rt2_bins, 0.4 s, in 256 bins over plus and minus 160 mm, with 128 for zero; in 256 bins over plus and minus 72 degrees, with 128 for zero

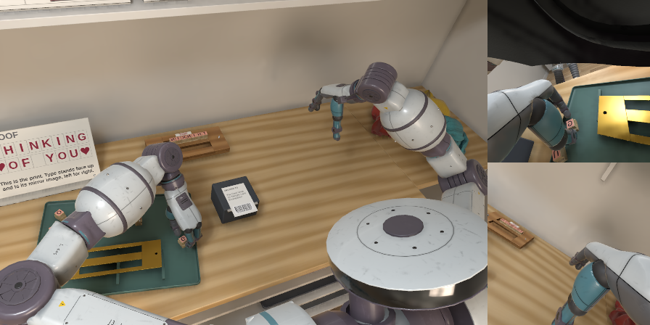R 720 -282 245, 0 0 -100, 100 0 0, 119, tips 21 -14 152, 30 130 154, 6 130 155. L 574 230 41, 0 1 -100, 92 39 0, 15, tips 22 -33 153, 23 -83 154, 9 -54 93. Base. Camera -13 418 1018, 60 -35 -72, -39 -91 12

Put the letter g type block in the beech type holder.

0 128 128 128 128 128 128 0 128 128 128 128 128 128 128 128 128 128 128 125 128 128 128 251 128 119 129 129 136 129 128 128 128 128 128 128
